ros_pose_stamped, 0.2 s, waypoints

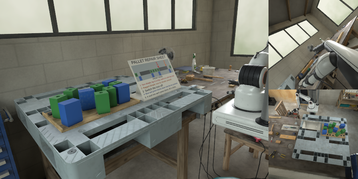R 308 -398 962, 95 30 6, 28 -92 27, 136, tips 22 -15 175, 33 148 177, 9 148 178, -14 56 91, -31 55 84. Base. Camera -223 1093 1396, 72 -63 -28, -67 -74 -6
pose: {position: {x: 0.3079, y: -0.3983, z: 0.9624}, orientation: {x: -0.656, y: -0.199, z: -0.728, w: 0.012}}
gripper: {position: 0.1363}
thumb: {thumb_x: 0.0217, thumb_y: -0.0147, thumb_z: 0.1754}
index: {index_x: 0.0333, index_y: 0.1483, index_z: 0.1772}
middle: {middle_x: 0.0089, middle_y: 0.1477, middle_z: 0.1778}
ring: {ring_x: -0.0138, ring_y: 0.0560, ring_z: 0.0915}
little: {little_x: -0.0305, little_y: 0.0549, little_z: 0.0838}
base: {forward: 0.0000, left: 0.0000, turn_left: 0.000}

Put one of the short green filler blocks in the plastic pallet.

pose: {position: {x: 0.3102, y: -0.3965, z: 0.9644}, orientation: {x: -0.660, y: -0.206, z: -0.723, w: 0.012}}
gripper: {position: 0.1332}
thumb: {thumb_x: 0.0217, thumb_y: -0.0068, thumb_z: 0.1764}
index: {index_x: 0.0333, index_y: 0.1433, index_z: 0.1782}
middle: {middle_x: 0.0089, middle_y: 0.1407, middle_z: 0.1778}
ring: {ring_x: -0.0138, ring_y: 0.0570, ring_z: 0.0935}
little: {little_x: -0.0297, little_y: 0.0559, little_z: 0.0849}
base: {forward: 0.0001, left: 0.0000, turn_left: 0.000}
